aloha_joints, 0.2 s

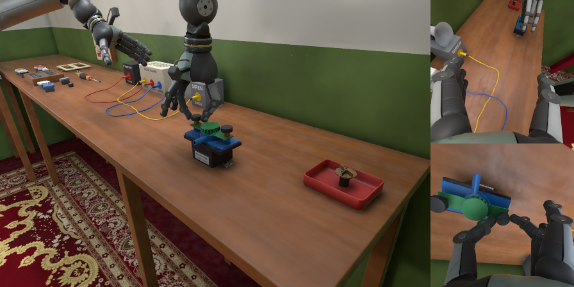R joints 112 19 -111 98 -69 23 49, 513 -47 100, -5 9 -99, -51 86 10, 23, tips 0 -20 144, 23 78 145, 0 21 147, -23 79 145. L joints 20 81 -4 109 -68 37 147, 485 319 190, 24 -77 -59, -93 -37 10, 126, tips 0 76 145, 23 -74 147, 0 -74 147, -23 -74 147. Torso joints 613. Base. Camera 198 -605 335, 49 75 -44, 82 -56 -5
[0.343, 1.419, -0.077, 1.895, -1.195, 0.642, 2.574, 1.00, 0.000, 0.076, 0.145, 0.023, -0.074, 0.147, 0.000, -0.074, 0.147, -0.023, -0.074, 0.147, 1.961, 0.334, -1.932, 1.719, -1.211, 0.397, 0.859, 0.18, 0.000, -0.020, 0.144, 0.023, 0.078, 0.145, 0.000, 0.021, 0.147, -0.023, 0.079, 0.145, 0.613, 0.000, 0.000, 0.000]

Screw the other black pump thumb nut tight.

[0.338, 1.421, -0.073, 1.896, -1.194, 0.642, 2.574, 1.00, 0.000, 0.076, 0.145, 0.023, -0.074, 0.147, 0.000, -0.074, 0.147, -0.023, -0.074, 0.147, 1.985, 0.338, -1.916, 1.726, -1.230, 0.414, 0.863, 0.24, 0.000, -0.024, 0.144, 0.023, 0.083, 0.143, 0.000, 0.024, 0.147, -0.023, 0.083, 0.143, 0.613, 0.000, 0.000, 0.000]
